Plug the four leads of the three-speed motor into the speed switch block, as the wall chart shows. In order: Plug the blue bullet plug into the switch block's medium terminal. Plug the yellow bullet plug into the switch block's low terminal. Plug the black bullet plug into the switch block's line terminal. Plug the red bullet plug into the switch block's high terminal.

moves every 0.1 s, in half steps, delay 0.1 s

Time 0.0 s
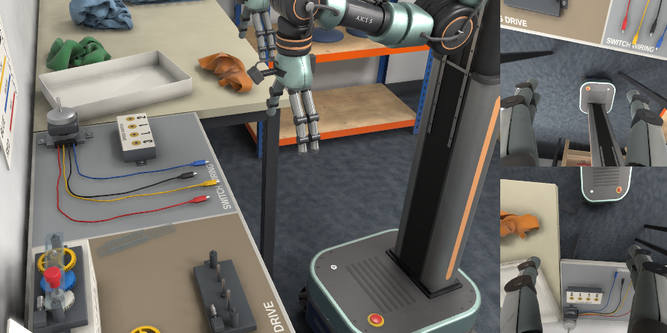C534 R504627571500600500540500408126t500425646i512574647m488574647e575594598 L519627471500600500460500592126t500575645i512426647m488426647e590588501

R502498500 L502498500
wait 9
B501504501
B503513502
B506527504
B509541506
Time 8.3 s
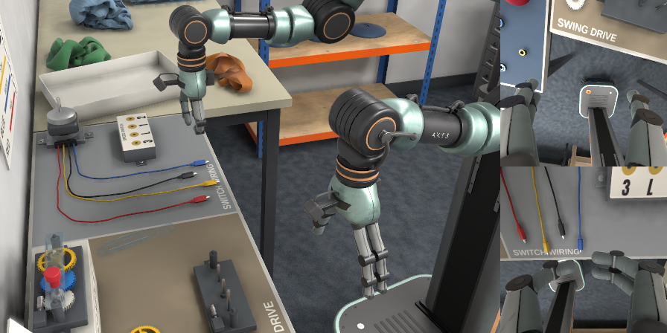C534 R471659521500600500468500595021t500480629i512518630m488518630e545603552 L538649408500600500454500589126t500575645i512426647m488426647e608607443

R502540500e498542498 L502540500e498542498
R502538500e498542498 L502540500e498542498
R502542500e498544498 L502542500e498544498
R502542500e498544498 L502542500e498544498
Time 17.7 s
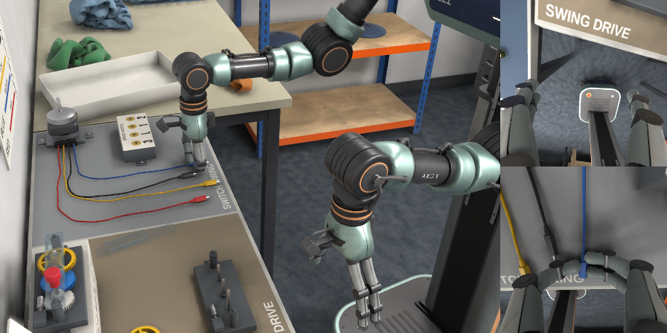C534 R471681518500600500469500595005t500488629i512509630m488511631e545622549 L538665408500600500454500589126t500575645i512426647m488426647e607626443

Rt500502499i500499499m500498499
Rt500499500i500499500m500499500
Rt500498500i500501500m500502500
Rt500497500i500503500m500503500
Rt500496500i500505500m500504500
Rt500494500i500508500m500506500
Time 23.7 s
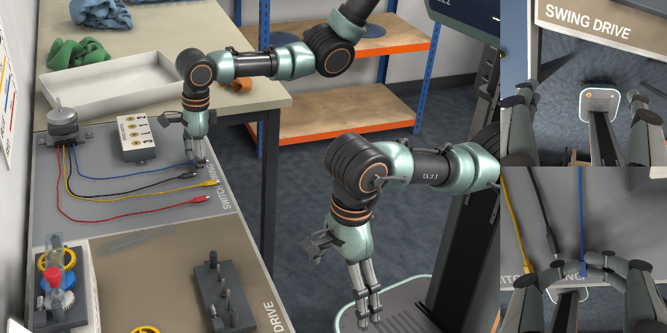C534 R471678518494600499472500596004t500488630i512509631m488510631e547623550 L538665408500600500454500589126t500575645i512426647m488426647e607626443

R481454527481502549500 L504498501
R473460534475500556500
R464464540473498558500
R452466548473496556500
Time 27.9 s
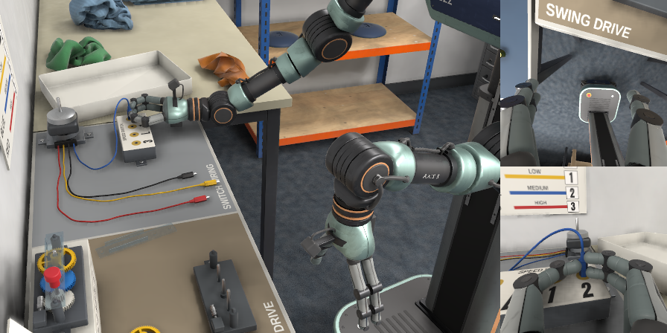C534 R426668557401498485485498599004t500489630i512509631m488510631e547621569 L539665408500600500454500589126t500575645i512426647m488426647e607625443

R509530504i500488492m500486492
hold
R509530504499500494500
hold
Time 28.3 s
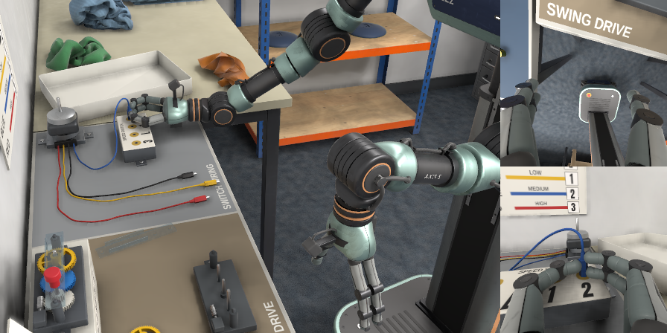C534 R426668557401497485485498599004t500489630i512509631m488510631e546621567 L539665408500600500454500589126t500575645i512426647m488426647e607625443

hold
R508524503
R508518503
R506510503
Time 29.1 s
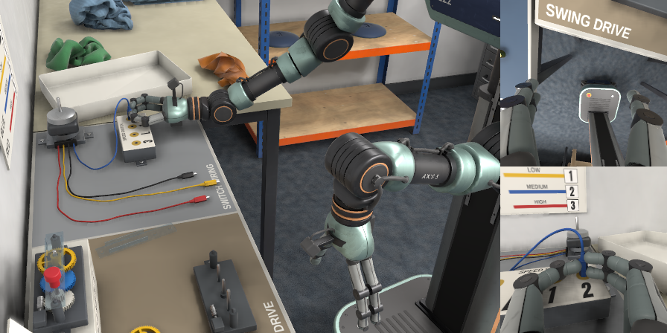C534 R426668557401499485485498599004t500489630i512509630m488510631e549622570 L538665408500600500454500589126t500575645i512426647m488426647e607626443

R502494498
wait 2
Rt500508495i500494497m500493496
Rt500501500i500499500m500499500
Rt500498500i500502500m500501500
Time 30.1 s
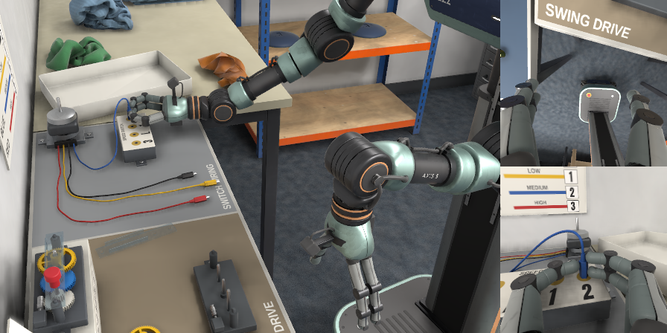C534 R426667557401499485485499599011t500485630i512512631m488513631e549622571 L538665408500600500454500589126t500575645i512426647m488426647e607626443

R504498501t500497500m500504500
hold
hold
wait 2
R506496499m500500499
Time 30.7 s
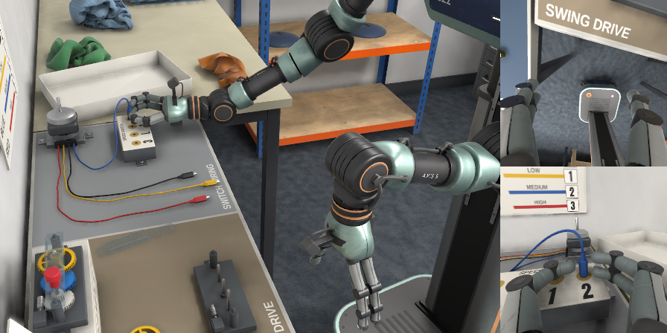C534 R426668557401500485485499599020t500481630i512518631m488518631e549622571 L538665408500600500454500589126t500575645i512426647m488426647e607626443

R512492500500498502500
R529486497500490502500
R553476489502482502500
R567472478503476492500
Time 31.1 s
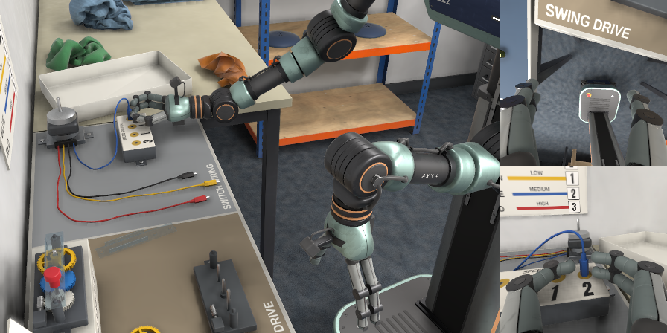C534 R428666557402499482482499598020t500481630i512518631m488518630e552623573 L538665408500600500454500589126t500575645i512426647m488426647e607626443

R569472466504474480500
R563474457504472468500
R563478443506476458500
R568478431509482453500
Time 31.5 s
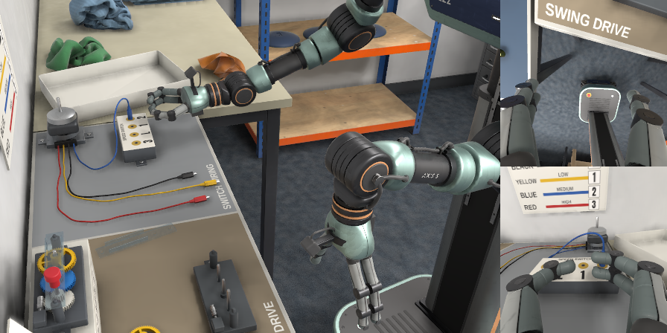C534 R442662550407512465465500594020t500481630i512518631m488518630e566622589 L539665408500600500454500589126t500575645i512426647m488426647e607626443

R574482418509488451500
R577484413513494452500
R574490406515500454500
R568498407518504459500
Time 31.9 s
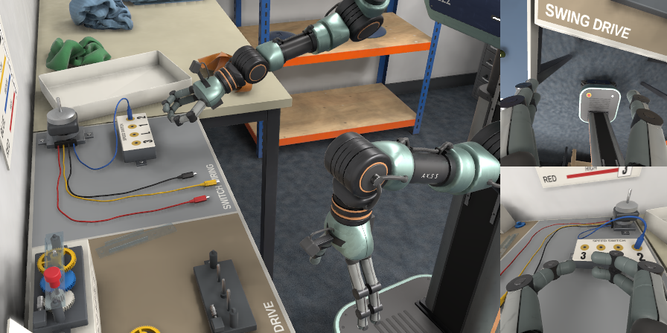C534 R456660535420544460459507591020t500481630i512518631m488518630e572619595 L538665408500600500454500589126t500575645i512426647m488426647e607626443

R562504404521506455500
R557510409523504453500
R550514418524502449500
R542518428524500446500
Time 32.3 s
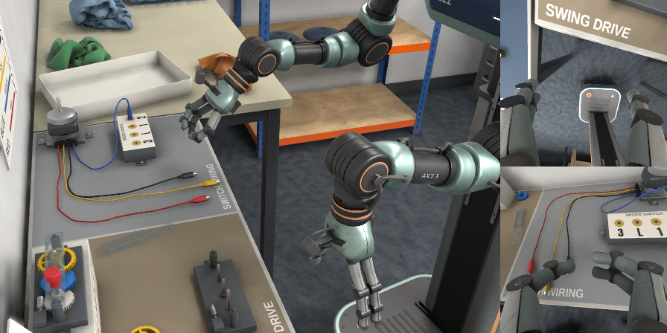C534 R468662516436571471464506593020t500481630i512518631m488518630e574629574 L538665408500600500454500589126t500575645i512426647m488426647e607626443

R532520439527500442500
R526522450527500442500
R519526461527498444500
R516530468524498449500
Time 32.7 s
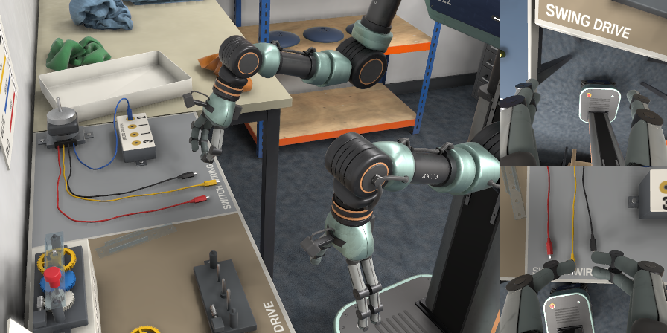C534 R476667503468594486466503594020t500481630i512518631m488518630e563630548 L538665408500600500454500589126t500575645i512426647m488426647e607626443

R512532478517500461500
R511532486511500474500
R507524495507500485500
R502514498503500492500
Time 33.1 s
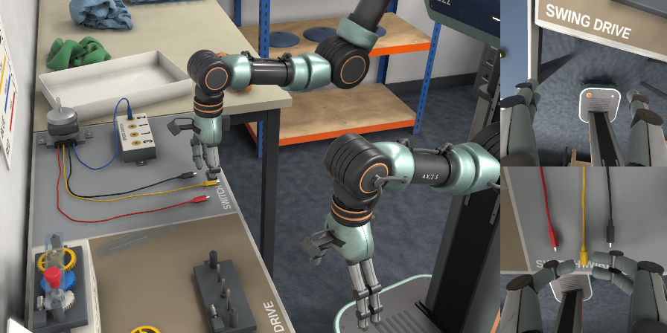C534 R479673498496600498466500594020t500481630i512518631m488518630e552623536 L538665408500600500454500589126t500575645i512426647m488426647e607626443

hold
hold
hold
hold
hold
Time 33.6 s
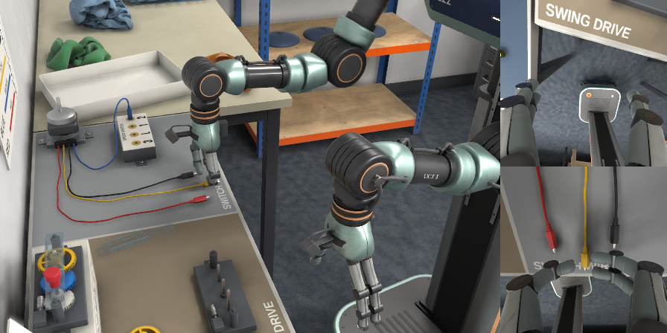C534 R479675498500600500466500594020t500481630i512518631m488518630e550622535 L538665408500600500454500589126t500575645i512426647m488426647e607626443

hold
hold
hold
R502500502
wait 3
R502500500
R502506500
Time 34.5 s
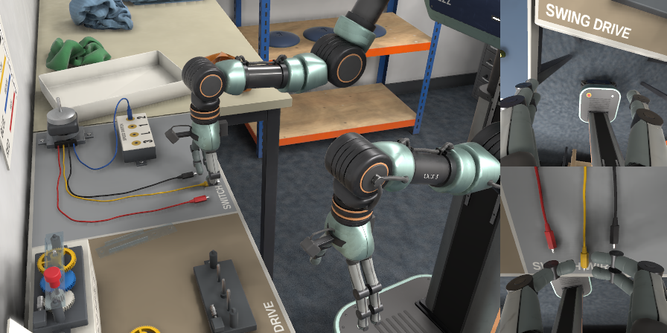C534 R479676498500600500466500594020t500481630i512518631m488518630e550622535 L538665408500600500454500589126t500575645i512426647m488426647e607626443

R500514502
R499518504
R500516502
R502514502
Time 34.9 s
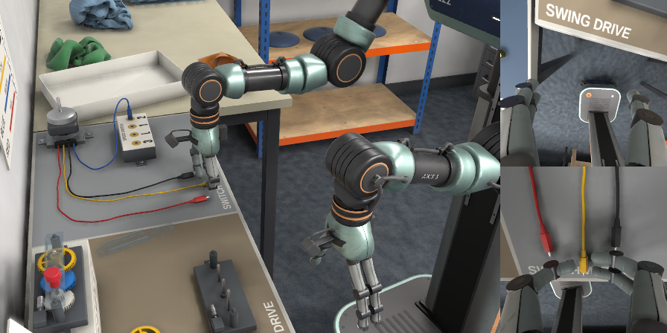C534 R478679499500600500466500594020t500481630i512518631m488518630e550622535 L538665408500600500454500589126t500575645i512426647m488426647e607626443

R502510500
hold
hold
hold
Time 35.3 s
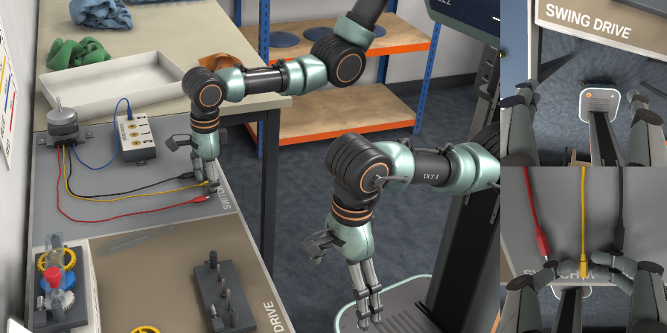C534 R478681499500600500466500594020t500481630i512518631m488518630e550622535 L538665408500600500454500589126t500575645i512426647m488426647e607626443

hold
Rt500505499i500495500m500495500
hold
Rt500505500i500495500
Rt500503500i500495500m500495500
Rt500503500i500495500m500495500
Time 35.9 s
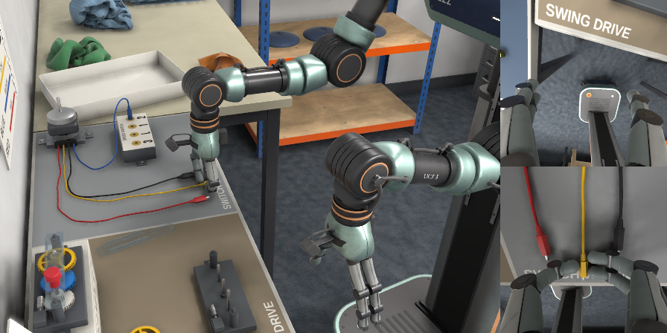C534 R478681499500600500466500594011t500486630i512513631m488514630e550622535 L538665408500600500454500589126t500575645i512426647m488426647e607626443

Rt500503500i500495500m500495500
Rt500504500i500495500m500495500
Rt500500499i500499500m500499500
Rt500502497i500498498m500498498
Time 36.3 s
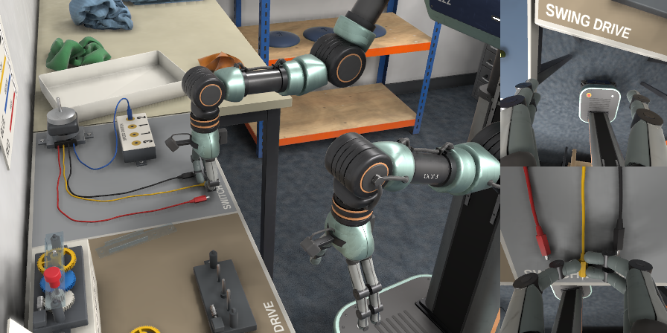C534 R478681499500600500466500594005t500488630i512509631m488510631e550622535 L538665408500600500454500589126t500575645i512426647m488426647e607626443

hold
Rt500505498i500496498m500496498
hold
R502498500t500505498 L502498500
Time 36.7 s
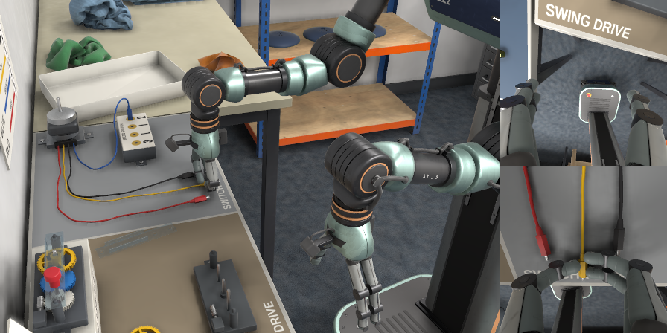C534 R478681499500600500466500594005t500487629i512508630m488510630e550622535 L538665408500600500454500589126t500575645i512426647m488426647e607626443

Rt500506497i500496498m500495498
Ri500495498
hold
Rt500507496i500495497m500494497
hold
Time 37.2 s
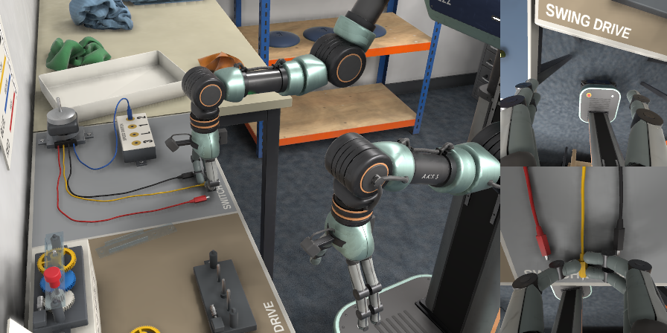C534 R478681499500600500466500594004t500488630i512508631m488510631e550622535 L538665408500600500454500589126t500575645i512426647m488426647e607626443

Rt500508495i500494496m500493496
hold
hold
Rt500510494i500493496m500492496
hold
Rm500491495
Rt500511493i500492495
hold
Rt500512492i500491495m500490494
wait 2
R502494502500500502500t500513491i500490494m500488493
R500486502497500506500
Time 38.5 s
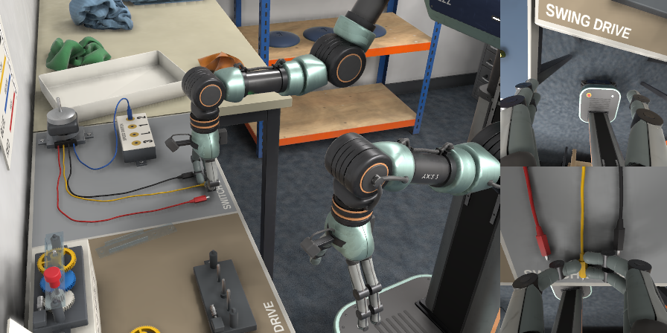C534 R478681499500600500466500594004t500488630i512508631m488510631e550622535 L538665408500600500454500589126t500575645i512426647m488426647e607626443

R494472509490500519500
R489458518484502532500t500515490i500489493m500487493
R482456531476502544500
R475460538470500551500
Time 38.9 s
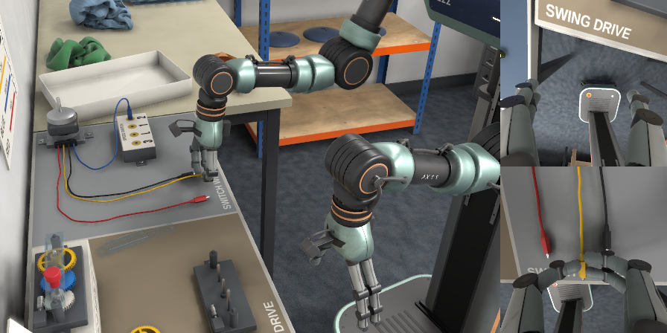C534 R476675501484598492467502594004t500488630i512508631m488510631e555626540 L538665408500600500454500589126t500575645i512426647m488426647e607626443

R462464550467498557500
R451466558465498559500
R441470566467496555500
R431472577470496553500
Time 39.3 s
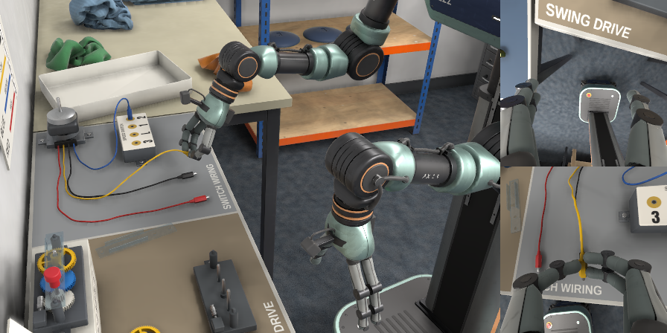C534 R467668511448580471463510592004t500488630i512508631m488510631e566630562 L538665408500600500454500589126t500575645i512426647m488426647e607626443

R424476580474496552500
R420480583480498553500
R420484583486504556500
R425488578489510559500
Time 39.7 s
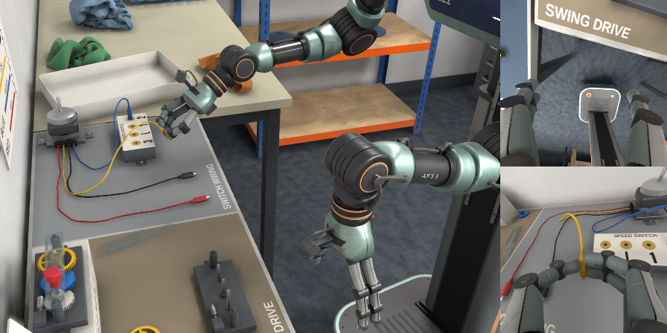C534 R450663527425551458457510590004t500488630i512508631m488510631e566624584 L538665408500600500454500589126t500575645i512426647m488426647e607626443

R430496572493520560500
R438498562494528554500
R451502546495530548500
R461506536495530538500
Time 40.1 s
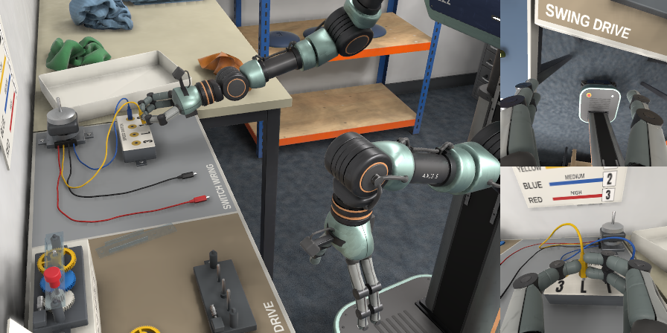C534 R436661541407517468468500595003t500488630i512508631m488510631e563624583 L538665408500600500454500589126t500575645i512426647m488426647e607626443

R471506527495526526500
R478504518497520516500
R488502512499512508500
R495502505500506502500
